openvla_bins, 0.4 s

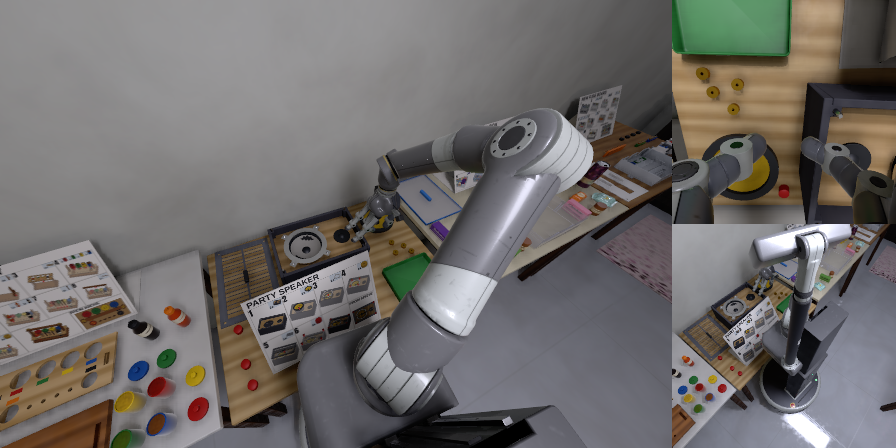R 167 6 935, 0 64 77, -93 28 -24, 33, tips 0 -30 176, 30 119 162, 0 27 178, -30 119 162. Base. Camera 940, 0 -64 -77

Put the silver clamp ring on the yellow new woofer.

51 137 125 128 127 128 56 128 128 128 128 127 129 128 128 128 128 129 128 128 128 128
